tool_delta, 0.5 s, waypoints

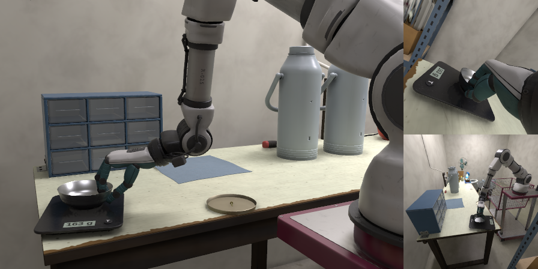R -211 282 814, -46 89 -2, -89 -46 -4, 0, tips 16 38 124, 21 53 126, 4 50 124, -13 53 122. Camera 326, 0 17 98, 100 0 0

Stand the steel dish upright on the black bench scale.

R500500500500500500524t499489500i500513499m500515501r500513500
